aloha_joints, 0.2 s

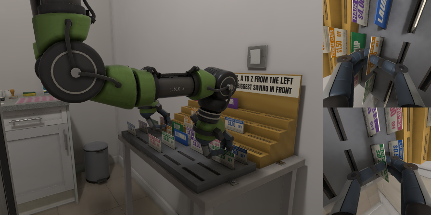R joints 3 -5 95 10 -99 -2, 485 -198 33, 53 14 -83, 85 -10 52, 0, tips 0 9 135, 12 20 147, -12 20 146. L joints -9 -4 95 11 -96 9, 487 127 33, 53 -14 -84, -85 -9 -52, 0, tips 0 -8 135, 12 -18 147, -12 -19 147. Torso joints 791. Base. Camera 23 -637 305, 50 84 -20, 86 -51 -1
[-0.160, -0.078, 1.654, 0.189, -1.684, 0.158, 0.00, 0.000, -0.008, 0.135, 0.012, -0.018, 0.147, -0.012, -0.019, 0.147, 0.046, -0.092, 1.667, 0.168, -1.719, -0.041, 0.00, 0.000, 0.009, 0.135, 0.012, 0.020, 0.147, -0.012, 0.020, 0.146, 0.791, 0.000, 0.000, 0.000]

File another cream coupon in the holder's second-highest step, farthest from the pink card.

[-0.160, -0.081, 1.725, 0.191, -1.752, 0.171, 0.00, 0.000, -0.008, 0.135, 0.012, -0.015, 0.146, -0.012, -0.015, 0.145, 0.046, -0.096, 1.739, 0.170, -1.787, -0.030, 0.00, 0.000, 0.011, 0.134, 0.012, 0.015, 0.146, -0.012, 0.015, 0.145, 0.791, 0.000, 0.000, 0.000]
